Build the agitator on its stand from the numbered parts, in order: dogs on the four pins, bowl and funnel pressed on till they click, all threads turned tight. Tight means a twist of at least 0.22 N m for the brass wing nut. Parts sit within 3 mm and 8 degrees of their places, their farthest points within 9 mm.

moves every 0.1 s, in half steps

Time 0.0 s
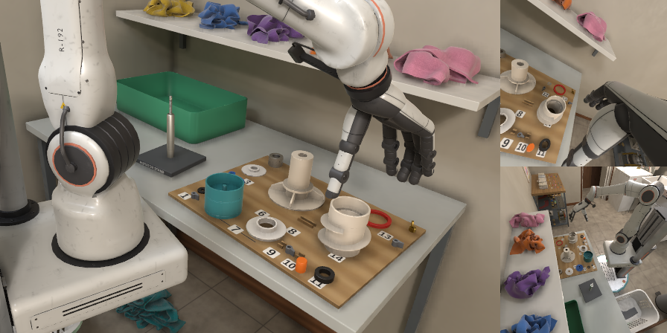C526 R563581416499600500582500558136t521485675i530648677m506649678r482650673l460647646e442486413

hold
B495500500
B483500500
R496498499 B468500500
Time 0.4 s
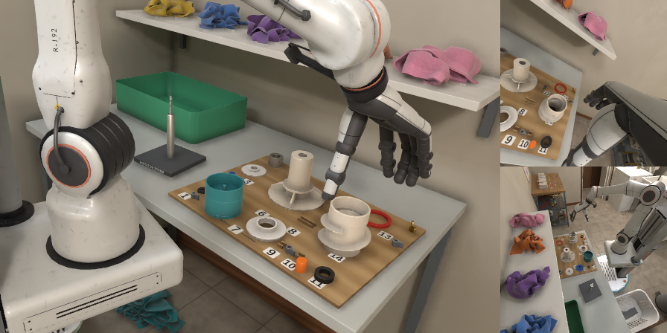C526 R561581415499600500582501558136t521485675i530648677m506649678r482650673l460647646e440486411

B455500500
B447499500
B446499500
B451499500
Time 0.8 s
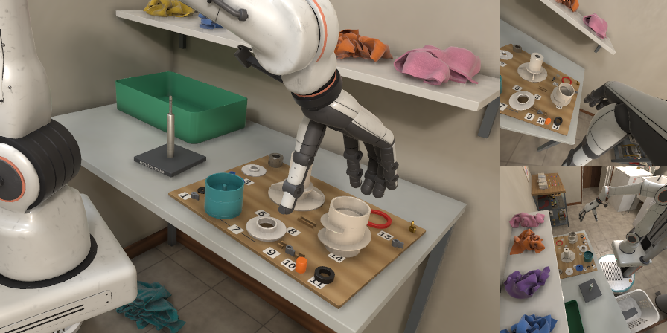C526 R540580400499600500582500558136t521484675i530648677m506649678r482650673l460647646e422486398

B462500499
B477500499
hold
hold
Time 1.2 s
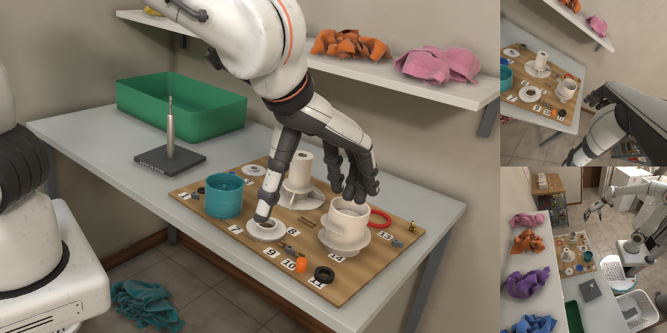C526 R533580395500600501582500558136t521484675i530648677m506649678r482650673l460647646e413486392

hold
hold
hold
hold
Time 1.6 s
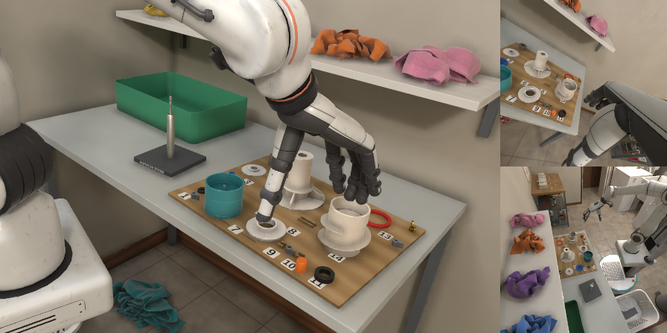C526 R534581395499600500582500558136t521484675i530648677m506649678r482650673l460647646e414486392

hold
hold
R500504500
R500518500e500518500
R500534500e500536500
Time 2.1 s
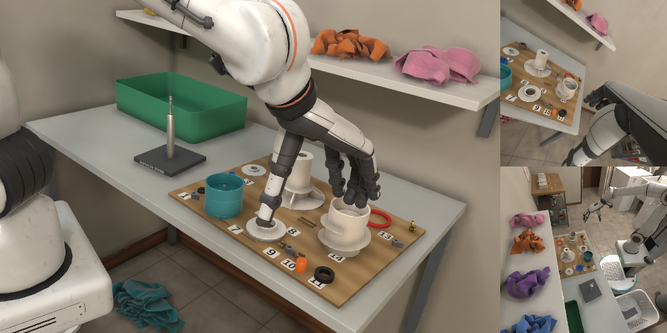C526 R534584395499600500582501558136t521484675i530648677m506649678r482650673l460647646e414487392

R498546499e500544500
R500548500e502542501
R500548500e502542501
R500542500e500542500
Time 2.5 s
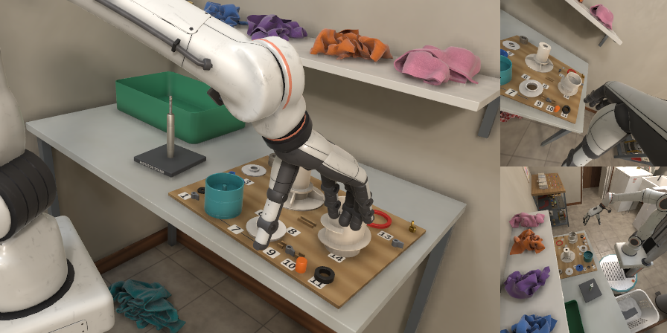C526 R534594395499600500582501558136t521484675i530648677m506649678r482650673l460647646e414497392

R498538499e498540499
R498536499e498540499
R500538500e500540500
R500536500e498542499
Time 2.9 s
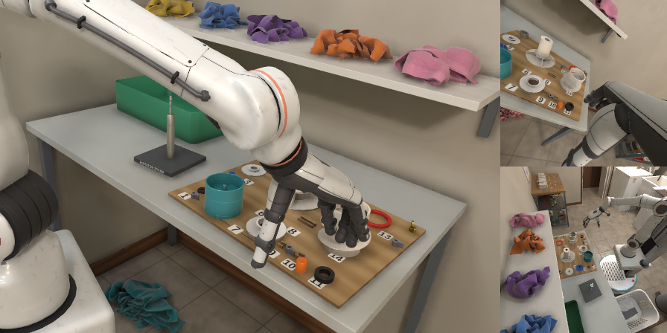C526 R534603395499600500582501558136t521484675i530648677m506649678r482650673l460647646e414506392

R500524500e496538500
hold
hold
hold
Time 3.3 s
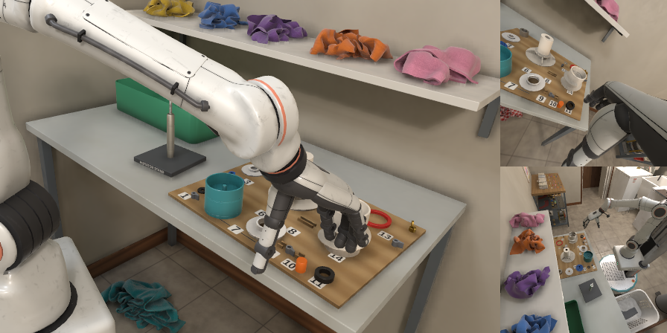C526 R534605395499600500582500558136t521484675i530648677m506649678r482650673l460647646e414511392

hold
hold
hold
Ri498500500m500486500r500495501
Ri495500500m500451489r500467498l502482507
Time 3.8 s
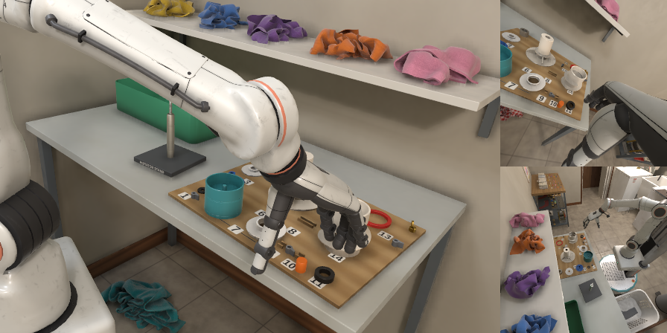C526 R534605395499600500582500558136t521485675i529649677m506639678r482645673l460646646e414511392

Ri493500499m502423457r502420471l506440504
Ri494500499m503435436r503419436l510413471
Rm503468449r502452429l507435435
Rr501489455l503474442
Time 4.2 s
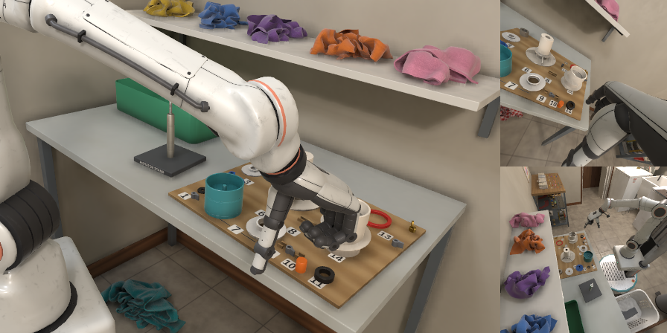C526 R534605395499600500582500557100t521484675i522648676m508562613r485557603l470553602e414511392

Rm500498491r501500484l500499474
Rm500500494r501501496l501500495
Rr501500498l501500497
hold
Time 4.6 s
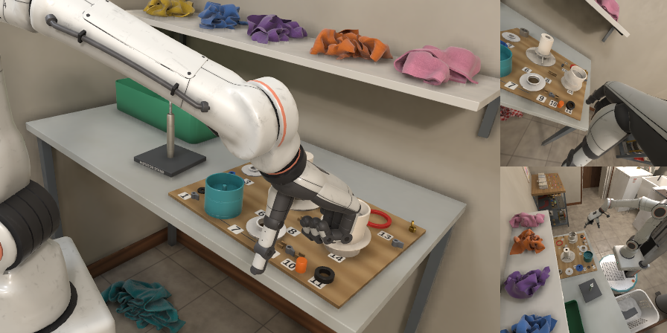C526 R534605395499600500582500558100t521484675i522648676m508562606r486557594l470554588e414511392

Rt500502500i500493502l500501496
R502496505t500507501i500486502
R507492509t500512501i500483501
R510494512t500515501i500487500
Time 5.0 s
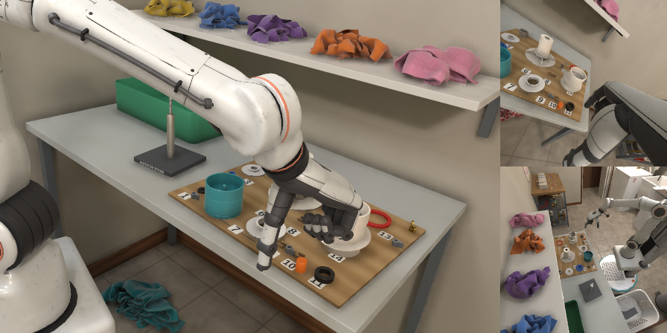C526 R535604396499600500582501558081t522495676i522631678m508562606r486557594l469555585e414511392

R513502516502500501500t500513500i500488500
R515506516504498501500t500512500i500487500
R514510514506498502500t500512500i500487500
R514510514507498505500t500512500i500488500
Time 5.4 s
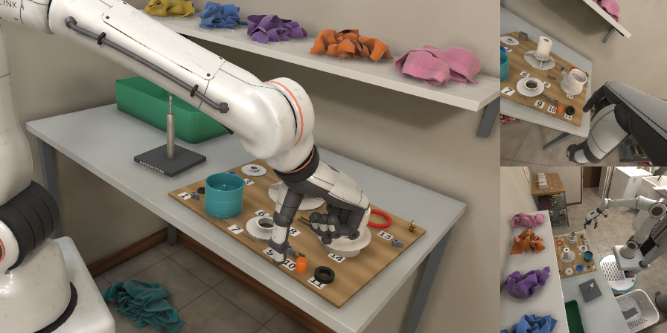C526 R538606399497600503581501558056t522511677i522615678m508562606r486557594l469555585e418510391

R514512514509498505500t500511500i500488500
R514512514509498504500t500510500i500488500
R512512513509498504500t500510500i500495500
R513512511509498505500t500510500i500496500
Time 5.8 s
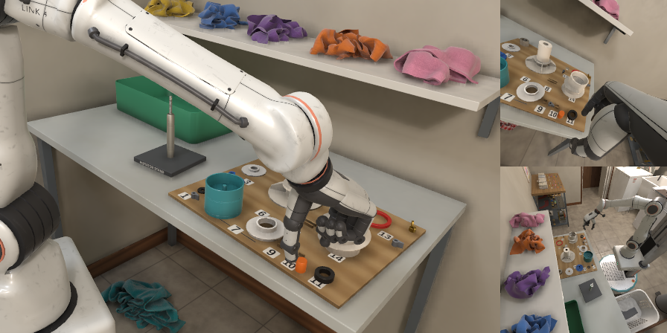C526 R541608403493599510580500560037t522524677i522604678m508562606r486557594l469555585e425511390

R515512512509498505500t500499500i500499500
R512514513507496505500t501510498i501485497m500500497r500500498l501501498
R512512513507496505500t499503500i499498500m501500500r499500500l501500500
R514512514509498505500t500504501m500500501
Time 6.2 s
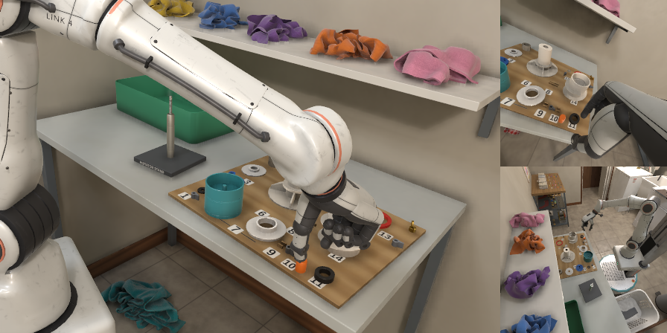C526 R544611406488598515578500562028t522531676i522598677m509561605r486557593l470555584e433512388

R514512514509498504500t500507500i500496500m500501500r500500499l500500499
R513514511509498504500t500501500i500501500m500500501r500500501l500501500
R513514511509498505500r500500501
R512514513509498505500m500500501r500500501l500500501
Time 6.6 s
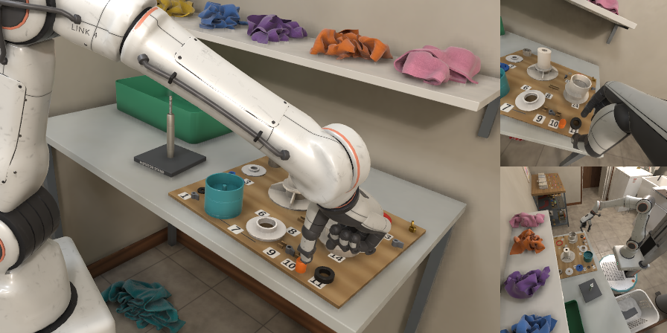C526 R547615409484596521577499563027t521532676i522600678m509562606r486557594l470556584e440513387

R512514513507498505500
R513512511507498505500
R511514511507498505500
R510514512509498505500
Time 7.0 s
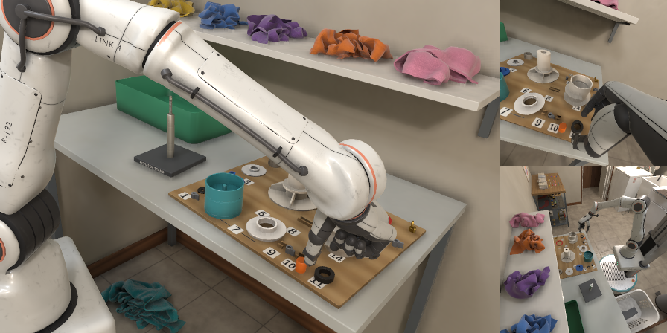C526 R550618412479595525576499565028t521532677i522600678m509562606r486557594l469556585e447516386

R510516512509498505500
R511516511506498502500
R511516511504498501500
R507518509
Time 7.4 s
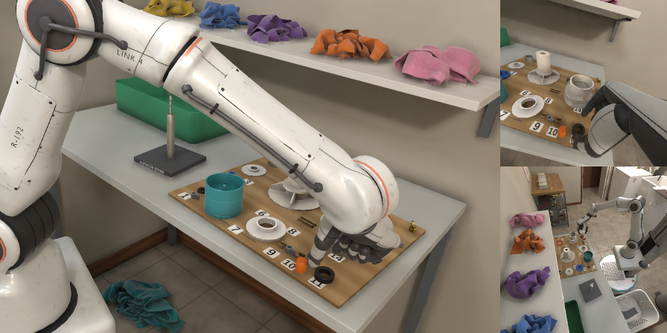C526 R552621414477593529575499566028t521532677i522600678m509562606r486557594l469556585e453518385

R505520508
R502516505
R501512503
R500506500
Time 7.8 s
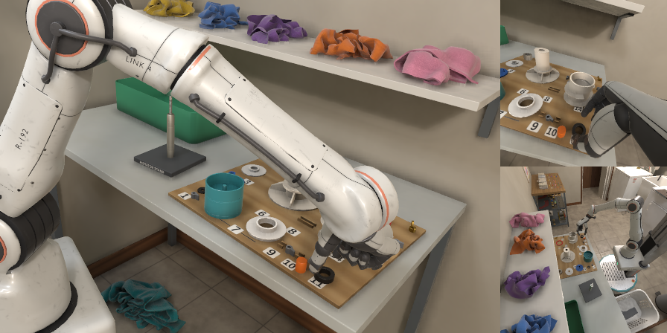C526 R553625416476593529575499566028t521532677i522600678m509562606r486557594l469556585e456519385

hold
R498498499
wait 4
R496496500
hold
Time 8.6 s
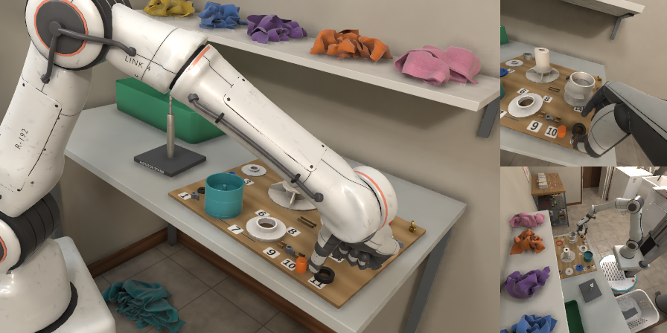C526 R553625416477593529575498566028t521532677i522600678m509562606r486557594l469556585e456519385

R498498499
hold
hold
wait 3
R500500500502500501500
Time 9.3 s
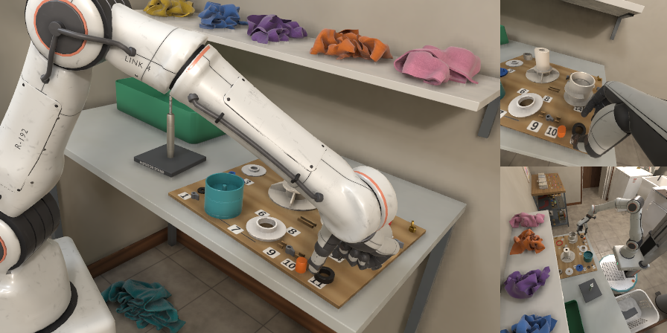C526 R553625416477593529575498566028t521532677i522600678m509562606r486557594l469556585e456519385

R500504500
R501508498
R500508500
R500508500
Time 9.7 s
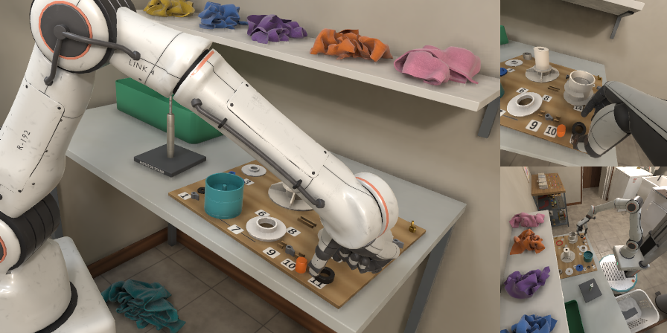C526 R553627416476593530575498566028t521532677i522600678m509562606r486557594l469556585e457520385

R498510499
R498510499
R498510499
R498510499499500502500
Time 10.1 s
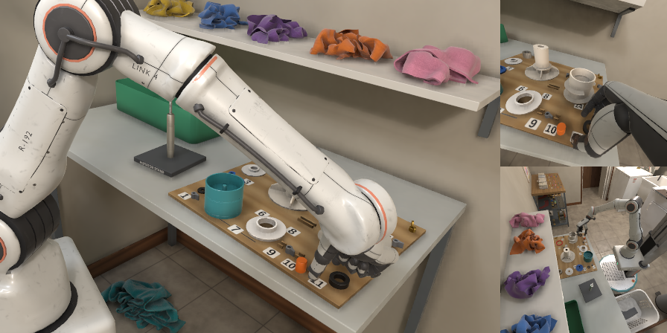C526 R553629415476592530575498566028t521532677i522600678m509562606r486557594l469556585e458520385

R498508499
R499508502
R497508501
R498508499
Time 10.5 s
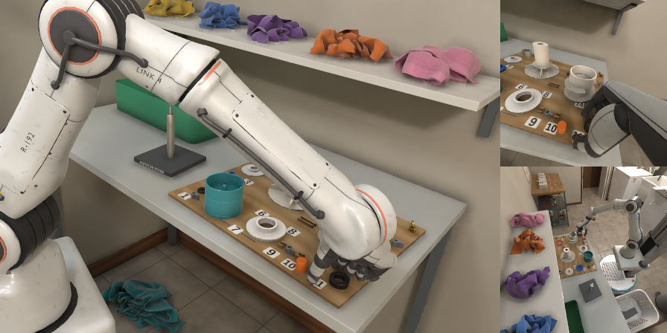C526 R553632416475592529575499566028t521532677i522600678m509562606r486557594l469556585e459521385

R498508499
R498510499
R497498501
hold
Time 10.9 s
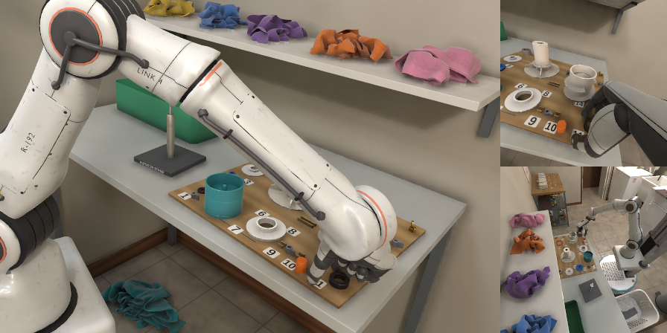C526 R553632416475592529575499566028t522532676i522600678m509562606r486557594l469556585e460521384

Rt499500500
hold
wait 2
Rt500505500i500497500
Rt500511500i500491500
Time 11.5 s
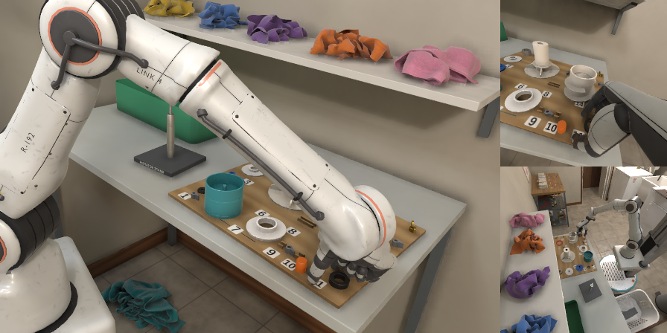C526 R553632416475592529575499566025t522534676i522599678m509562606r486557594l469556585e460521384

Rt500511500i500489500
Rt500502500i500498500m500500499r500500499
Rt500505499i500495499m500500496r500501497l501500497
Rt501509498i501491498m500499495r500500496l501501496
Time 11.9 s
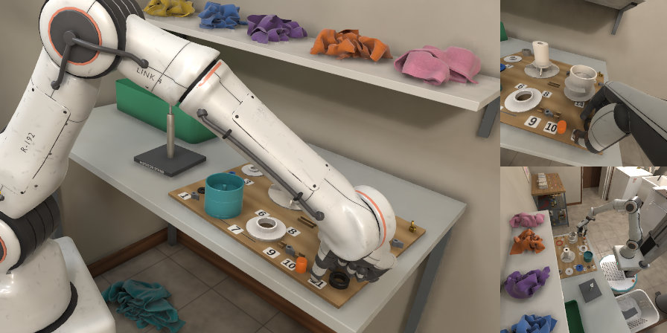C526 R553632416475592529575499566012t522543676i522590677m509562603r486557592l470556583e460521384

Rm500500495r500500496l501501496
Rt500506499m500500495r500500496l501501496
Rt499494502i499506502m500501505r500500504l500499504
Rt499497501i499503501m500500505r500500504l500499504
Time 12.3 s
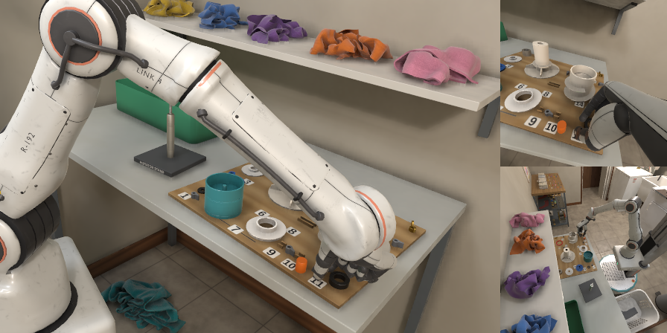C526 R553632416475592529575499566006t522547676i522587677m509562602r486557591l470556582e460521384

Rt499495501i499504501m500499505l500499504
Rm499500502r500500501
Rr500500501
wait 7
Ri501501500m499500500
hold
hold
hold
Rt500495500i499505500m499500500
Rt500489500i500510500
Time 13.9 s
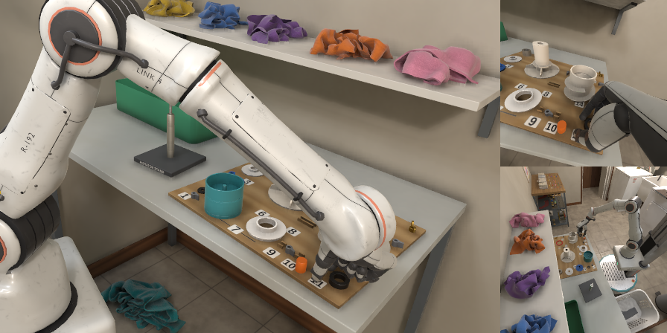C526 R553632416475592529575499566012t521543676i523590678m508562605r486557594l470555584e460521384

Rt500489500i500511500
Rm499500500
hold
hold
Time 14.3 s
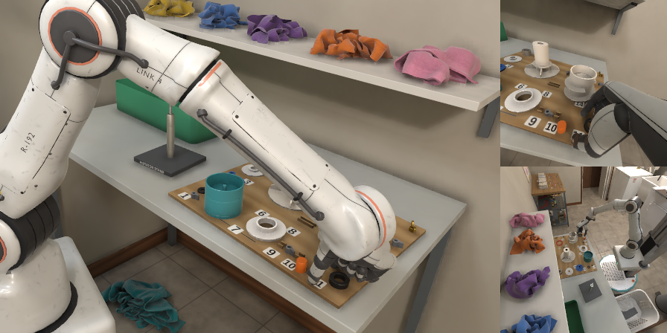C526 R553632416475592529575499566028t521532676i524601678m506562605r486557594l470555584e460521384

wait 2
R498492499
R498482499
R498468499501500498500i500500501m499500500
R498460499
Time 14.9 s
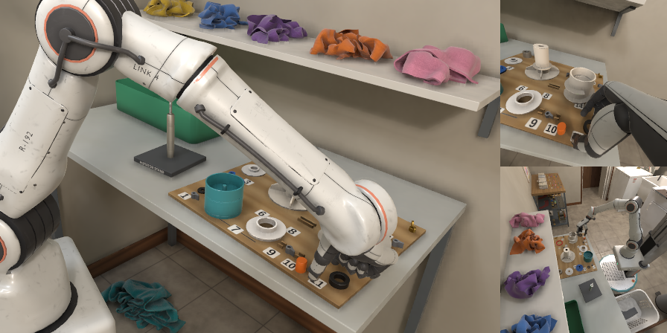C526 R553629416476592530575498566028t521532676i524601678m506562605r486557594l470555584e458520385

R500468500
R500484500501500498500i501500500
R500496500
R498502499i499499499
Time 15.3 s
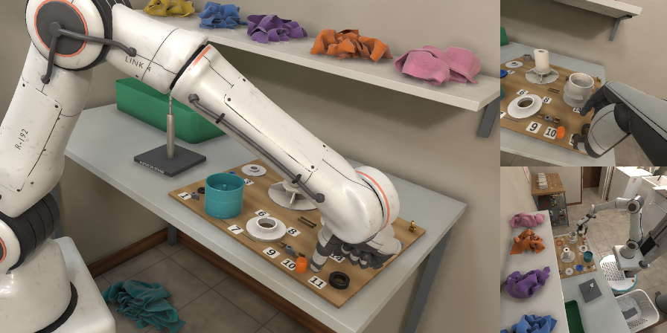C526 R553624415477593530575497566028t521532676i526602679m506562605r486557594l470555584e456519385

R498504499
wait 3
Ri501501500
hold
Ri499500500
hold
hold
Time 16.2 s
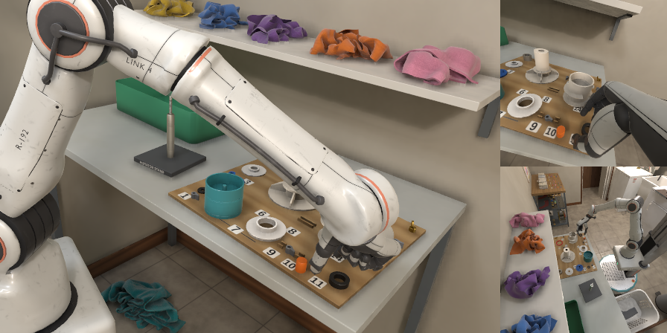C526 R553625415477593530575497566028t521532676i525601678m506562605r486557594l470555584e456520385

hold
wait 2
R508492495
R521488491
R528492487499500502500
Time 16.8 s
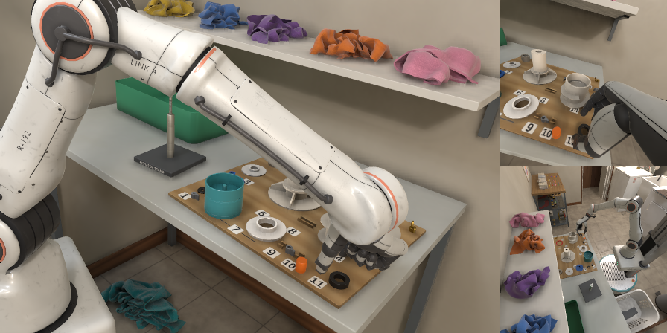C526 R557623414477593530575498566028t521532676i525601678m506562605r486557594l470555584e458520384

R528500487
R519504490
R506506496
R498504499
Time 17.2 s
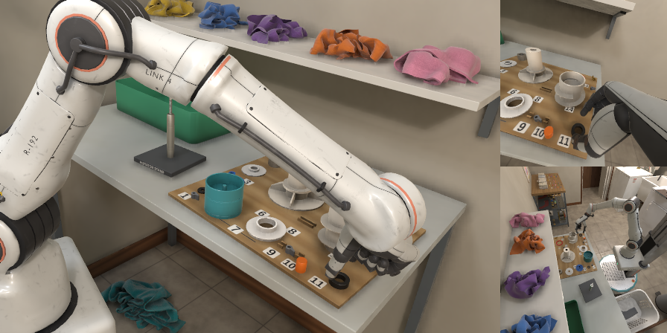C526 R560625412476592530575498566028t521532676i525601678m506562605r486557594l470555584e462523383

hold
hold
R497498501498500499500
hold
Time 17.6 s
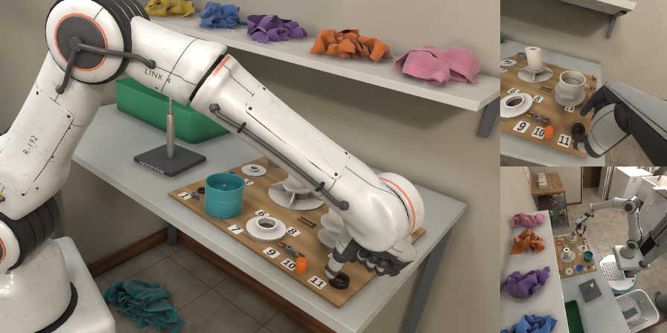C526 R560625412476593529575499566028t521532676i525601678m506562605r486557594l470555584e462523383

Rm499500500
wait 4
R500500500i500499500
R500504500i500499500
R498508499i499500500
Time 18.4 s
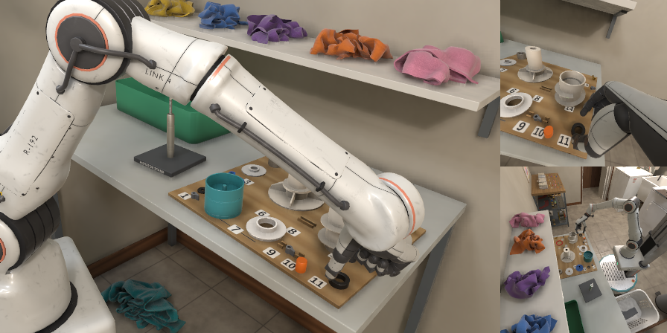C526 R560625412476593529575499566028t521532676i526601678m505561605r486557594l470555584e462523383

R498510499i499500500
R498510499
R498510499502500501500
R497508501i500499500m499500501
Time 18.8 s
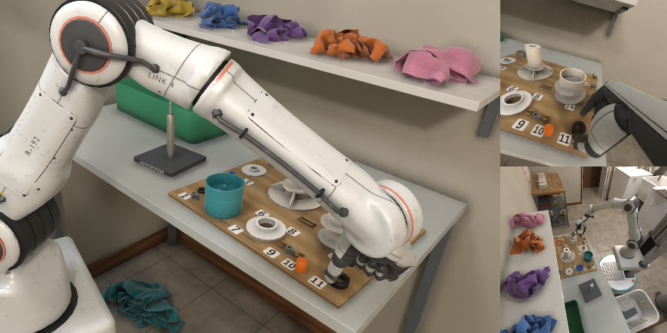C526 R560628412476593529575499566028t521532676i525601678m505561605r486557594l470555584e463523383

R499508502i500499500
R498508499i499500500
R498510499i499500500
R498508499
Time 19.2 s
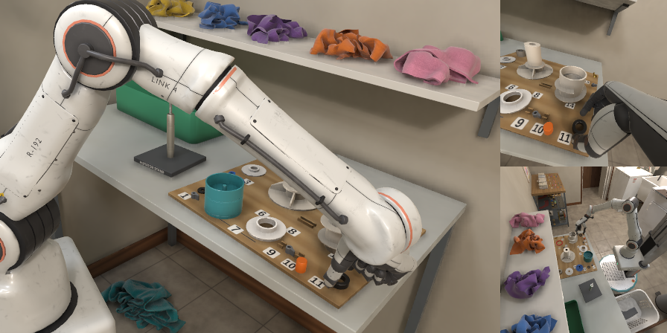C526 R560630412476592530575498566028t521532676i526601678m504561605r486557594l470555584e464524383

R497508501
R497508501i500499500m499501500
R498510499i500499500
R500510500i500499500
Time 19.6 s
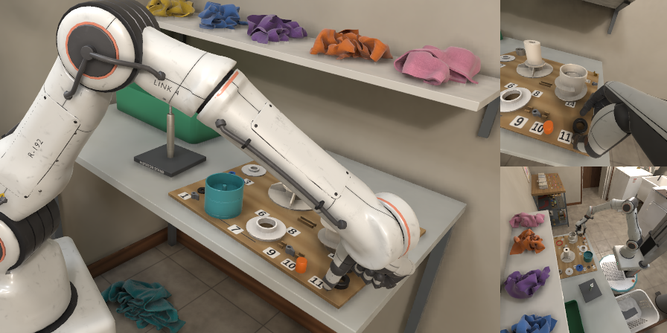C526 R560632412476592530575499566028t521532676i527601678m504561605r486557594l470555584e465524383

R497498501i499500500
Rt498500501i499500500
hold
hold
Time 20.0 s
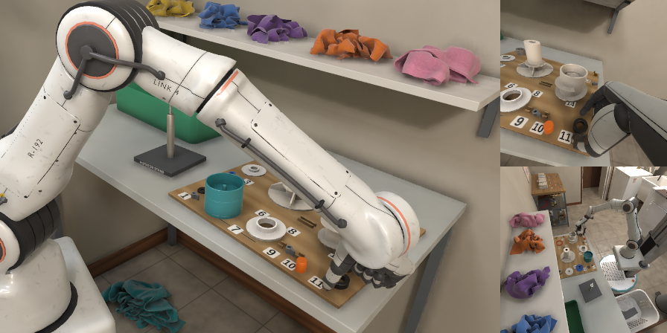C526 R560632412476592529575499566028t521532677i527601678m504562605r486557594l470555584e465524383

Rm499500501
hold
Rt500507500i500497500
Rt500512500i500492500
R500500500t500507499i500491499
Rt499506499i499490499
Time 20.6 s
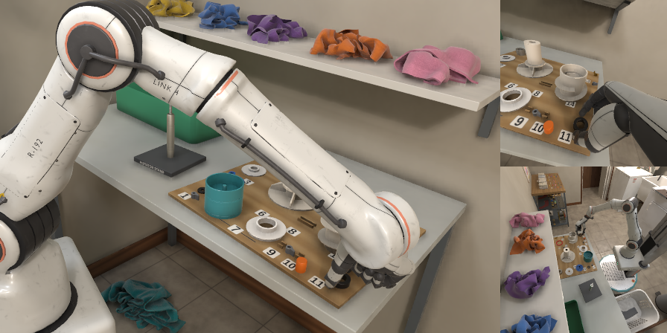C526 R560632412476592529575499566019t522540677i528599679m503561605r486557594l470555584e465524383

Rt499502499i498500499m501501501
Rt500506499i498498499m502501498r500500498l500500498
Rt501510498i498494498m503500496r500500496l501500496
Ri498492498m502500495r500500496l501501496
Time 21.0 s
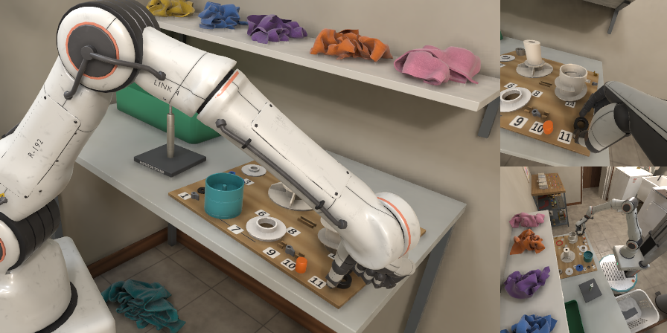C526 R560632412476592530575499566015t522543676i526598678m505561602r486557591l470555582e465524383

Rt500507498i498492498m502500495r500500496l501501496
Rm502500495r500500496l501501496
Rm501500496r500501496
Rm501500496r500501496l500501497
